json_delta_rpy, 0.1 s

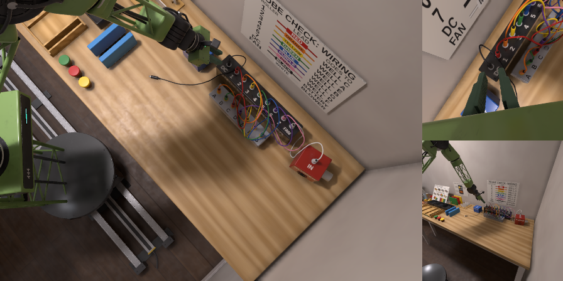R 891 232 157, 59 -10 -80, -16 -99 0, 24. Camera 826 -223 1188, -1 17 -99, 99 -14 -3

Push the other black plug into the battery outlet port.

{"arm": {"position": {"x": -5.4, "y": -0.3, "z": 5.5}, "rotation": {"roll": 0.1, "pitch": 1.0, "yaw": 0.0}, "grip": 0.32}}
